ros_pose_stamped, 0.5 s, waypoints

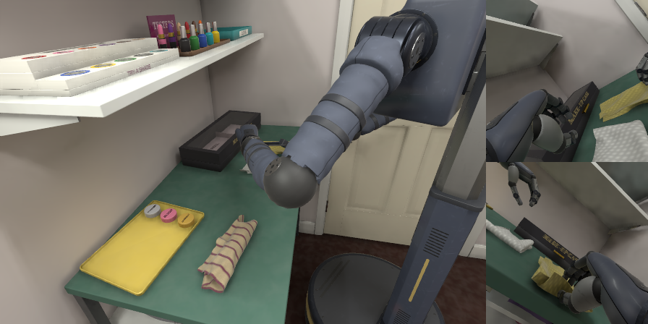R 465 -94 486, 60 37 -71, 61 37 70, 14, tips 15 33 124, 21 62 125, 4 62 125, -12 62 121, -27 64 109. L 498 191 592, 50 -40 -77, -59 49 -64, 21, tips 15 -29 124, 21 -64 125, 4 -65 125, -13 -65 122, -28 -66 110. Base. Camera -128 812 1021, 64 -59 -50, -70 -71 -6
right_pose: {position: {x: 0.4652, y: -0.0938, z: 0.4859}, orientation: {x: 0.450, y: 0.809, z: 0.332, w: 0.184}}
right_gripper: {position: 0.0138}
right_thumb: {thumb_x: 0.0154, thumb_y: 0.0328, thumb_z: 0.1242}
right_index: {index_x: 0.0211, index_y: 0.0616, index_z: 0.1253}
right_middle: {middle_x: 0.0039, middle_y: 0.0615, middle_z: 0.1252}
right_ring: {ring_x: -0.0123, ring_y: 0.0621, ring_z: 0.1213}
right_little: {little_x: -0.0273, little_y: 0.0636, little_z: 0.1095}
left_pose: {position: {x: 0.4979, y: 0.1905, z: 0.5920}, orientation: {x: -0.403, y: 0.849, z: -0.307, w: 0.148}}
left_gripper: {position: 0.0206}
left_thumb: {thumb_x: 0.0152, thumb_y: -0.0288, thumb_z: 0.1242}
left_index: {index_x: 0.0210, index_y: -0.0643, index_z: 0.1254}
left_middle: {middle_x: 0.0039, middle_y: -0.0646, middle_z: 0.1254}
left_ring: {ring_x: -0.0126, ring_y: -0.0650, ring_z: 0.1217}
left_little: {little_x: -0.0279, little_y: -0.0664, little_z: 0.1096}
base: {forward: 0.0000, left: 0.0000, turn_left: 0.000}

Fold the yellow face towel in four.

right_pose: {position: {x: 0.4672, y: -0.0918, z: 0.4847}, orientation: {x: 0.450, y: 0.809, z: 0.331, w: 0.184}}
right_thumb: {thumb_x: 0.0149, thumb_y: 0.0324, thumb_z: 0.1244}
right_index: {index_x: 0.0212, index_y: 0.0625, index_z: 0.1256}
right_middle: {middle_x: 0.0039, middle_y: 0.0624, middle_z: 0.1251}
right_ring: {ring_x: -0.0123, ring_y: 0.0619, ring_z: 0.1212}
right_little: {little_x: -0.0284, little_y: 0.0635, little_z: 0.1098}
left_pose: {position: {x: 0.4978, y: 0.1904, z: 0.5920}, orientation: {x: -0.403, y: 0.849, z: -0.307, w: 0.148}}
left_gripper: {position: 0.0218}
left_thumb: {thumb_x: 0.0153, thumb_y: -0.0280, thumb_z: 0.1240}
left_index: {index_x: 0.0210, index_y: -0.0640, index_z: 0.1254}
left_middle: {middle_x: 0.0040, middle_y: -0.0653, middle_z: 0.1250}
left_ring: {ring_x: -0.0128, ring_y: -0.0645, ring_z: 0.1219}
left_little: {little_x: -0.0277, little_y: -0.0667, little_z: 0.1096}
base: {forward: 0.0005, left: 0.0000, turn_left: 0.001}
